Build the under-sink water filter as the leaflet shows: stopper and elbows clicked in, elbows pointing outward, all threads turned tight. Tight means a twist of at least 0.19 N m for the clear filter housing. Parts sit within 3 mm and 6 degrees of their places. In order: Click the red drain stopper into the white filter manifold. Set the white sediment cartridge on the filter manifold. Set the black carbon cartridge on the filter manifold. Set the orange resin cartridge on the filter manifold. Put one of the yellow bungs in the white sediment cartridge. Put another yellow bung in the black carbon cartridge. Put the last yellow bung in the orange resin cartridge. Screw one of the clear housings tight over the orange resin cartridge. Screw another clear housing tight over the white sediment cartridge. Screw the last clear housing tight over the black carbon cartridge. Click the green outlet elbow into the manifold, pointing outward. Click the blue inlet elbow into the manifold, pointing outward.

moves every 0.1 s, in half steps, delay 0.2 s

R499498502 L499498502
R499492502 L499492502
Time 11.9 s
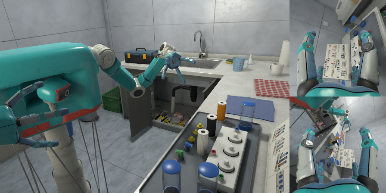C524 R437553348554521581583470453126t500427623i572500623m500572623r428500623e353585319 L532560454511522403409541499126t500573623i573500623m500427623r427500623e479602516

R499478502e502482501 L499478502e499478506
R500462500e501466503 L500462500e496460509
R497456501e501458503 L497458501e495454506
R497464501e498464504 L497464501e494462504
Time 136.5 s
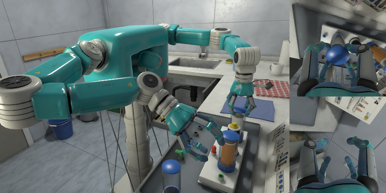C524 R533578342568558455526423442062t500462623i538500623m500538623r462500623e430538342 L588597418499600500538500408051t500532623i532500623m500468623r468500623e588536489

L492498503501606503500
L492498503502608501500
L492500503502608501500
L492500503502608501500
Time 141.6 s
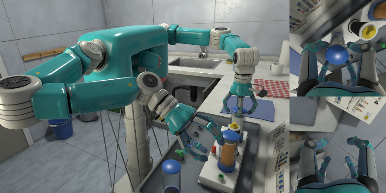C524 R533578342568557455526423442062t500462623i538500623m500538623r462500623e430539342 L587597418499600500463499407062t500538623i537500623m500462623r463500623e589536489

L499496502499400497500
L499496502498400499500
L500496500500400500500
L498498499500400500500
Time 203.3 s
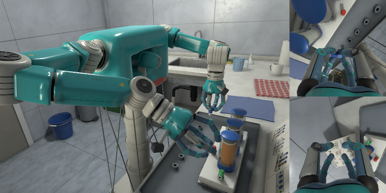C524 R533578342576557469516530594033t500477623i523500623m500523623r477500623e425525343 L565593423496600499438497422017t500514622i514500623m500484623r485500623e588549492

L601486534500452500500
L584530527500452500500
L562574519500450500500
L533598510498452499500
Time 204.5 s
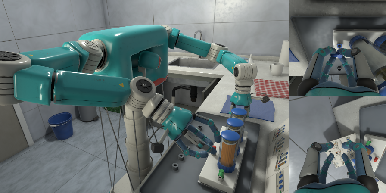C524 R533578342576557469516530594033t500477623i523500623m500523623r477500623e425525343 L597617434498600497522497402017t500514622i514500623m500484623r485500623e593557507

hold
Lt500488493i481499489m499521488r521499488
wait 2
L496506498502496496500
L495516496503492493500i481499490m499521488r521499488
L497518497503492493500i481499490m499521488r521499488
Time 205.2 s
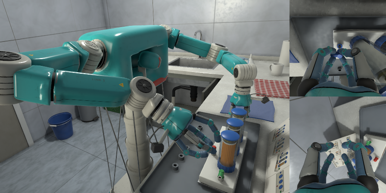C524 R532578342576557469516530594033t500477623i523500623m500523623r477500623e425525343 L597617434498600497522497402017t500514622i514500623m500484623r485500623e593558507

L498514499i481499490m499521488r521499488
L497510501i481499489m499521487r521499488
L497508501i481499489m499521487r521499488
L498504499i481499489m499521487r521499488
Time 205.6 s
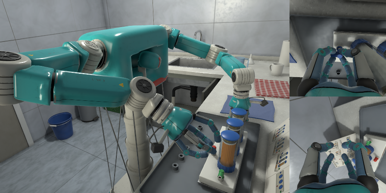C524 R532578342576557469516530594033t500477623i523500623m500523623r477500623e425525343 L597621433502600499526498404017t500514622i515500623m500484623r485500623e592559505

Li481499490m499521488r521499488
Li481499490m499521488r521499488
Li481499490m498521488r521499488
Lt500485491i476499486m499525484r525499484
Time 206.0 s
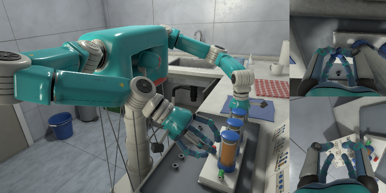C524 R533578342576557469516530594033t500477623i523500623m500523623r477500623e425525343 L596622433502600499526498403017t500514622i515500623m500484622r485500623e591560505

L497502501t500476483i466499473m499535471r536499471
L499508502t500474480i462499468m499538466r539499466
L500514500i463499468m499538466r538499466
L497516501i463499468m499538466r538499466
L497520501i463499468m499538466r538499467
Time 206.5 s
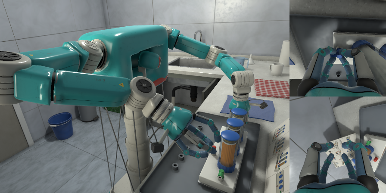C524 R532578342576557469516530594033t500477623i523500623m500523623r477500623e425525343 L597623433502600499526498403015t500513621i514500622m500484622r486500622e591560505

L497522501i463499469m499538467r537499468
L497522501t500475481i462500466m500537468r537500467
hold
L499516502
L498508504
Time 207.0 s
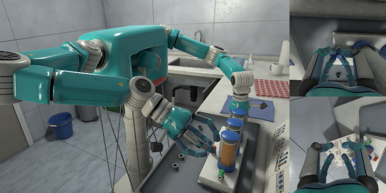C524 R532578342576557469516530594033t500477623i523500623m500523623r477500623e425525343 L597624433503600498526498403015t500513621i514500622m500485621r486500622e591560504

L498500504
L499494502
L498492504
hold
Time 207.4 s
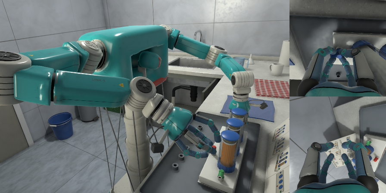C524 R533578342576558469516530594033t500477623i523500623m500523623r477500623e425525343 L597624433502600499526498403015t500513621i514500622m500485622r486500622e591560505

hold
L497494501t500486492i478500486m500522487r522500486
L497496501t500501500i499500500m500501500r501500500
Lt500501500i501500500m500499500r499500500
Lt500502500i502500500m500498500r498500500
Lt500503499i502500499m500497499r497500499
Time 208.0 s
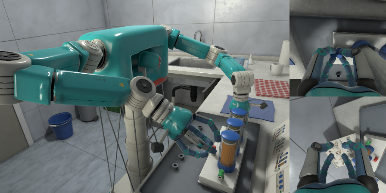C524 R532578342576557469516530594033t500477623i523500623m500523623r477500623e425525343 L597624433502600499526498403018t500515622i516500623m500483622r485500623e591560505

L497494501t500505500i505500500m500495500r495500500
L499480502t500506500i507500500m500494500r494500500
L500464504498500499500t500504502i507500501m500496501r495500501
L511448520488500497500i504500501
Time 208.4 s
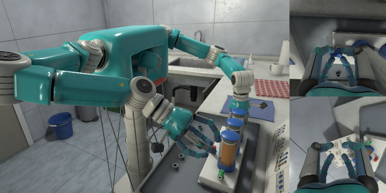C524 R533578342576557469516530594033t500477623i523500623m500523623r477500623e425525343 L596623433502600499526498403026t500519621i519500623m500480622r481500622e591560505

L522440538478500495500t500501501i501500500m500500501
L537436560469500491500t500501500
L544434574462500487500i499500500e527490637
L546434579459500488500
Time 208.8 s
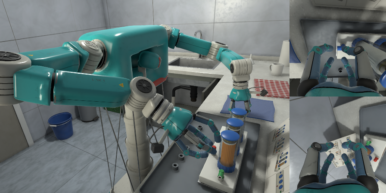C524 R533578342576557469516530594033t500477623i523500623m500523623r477500623e425525343 L600612439506599487526486404032t500522623i524500623m500477623r477500623e596556514

L547438580459502488500
L548438578459502488500
L547438580459500488500
L549440581457500488500
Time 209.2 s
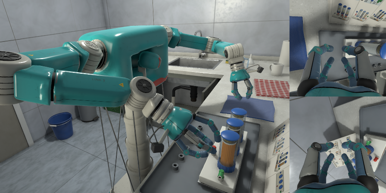C524 R533578342576557469516530594033t500477623i523500623m500523623r477500623e425525343 L609599453515591461523459412033t500523623i523500623m500477623r477500623e599553546

L548442578460502487500
L541448569464502488500
L534456557469500491500
L527466543476500494500
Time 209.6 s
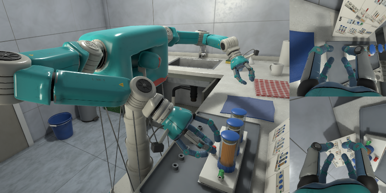C524 R532578342576557469516530594033t500477623i523500623m500523623r477500623e425525343 L620585471523573435517431429033t500523623i523500623m500477623r477500623e590545575

L520476529485500495500
L511486516492500499500
hold
hold
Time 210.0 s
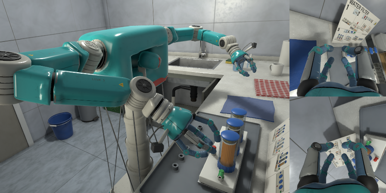C524 R532578342576557469516530594033t500477623i523500623m500523623r477500623e425525343 L627577481528558423512419443033t500523623i523500623m500477623r477500623e582538586

hold
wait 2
L498500499
hold
hold
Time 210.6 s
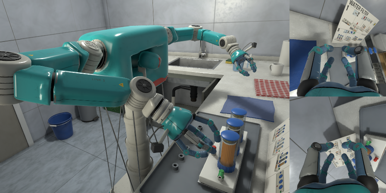C524 R532578342576557469516530594033t500477623i523500623m500523623r477500623e425525343 L627577481527557423512418444033t500523623i523500623m500477623r477500623e582538587

hold
hold
hold
hold
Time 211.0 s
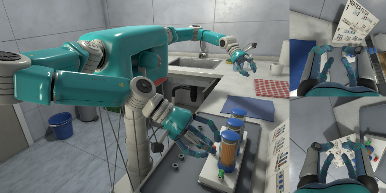C524 R532578342576557469516530594033t500477623i523500623m500523623r477500623e425525343 L627577480527557423512418444033t500523623i523500623m500477623r477500623e582538586

hold
hold
hold
hold
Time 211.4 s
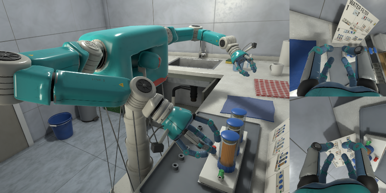C524 R532578342576557469516530594033t500477623i523500623m500523623r477500623e425525343 L627577480527557423512418444033t500523623i523500623m500477623r477500623e582538586

done
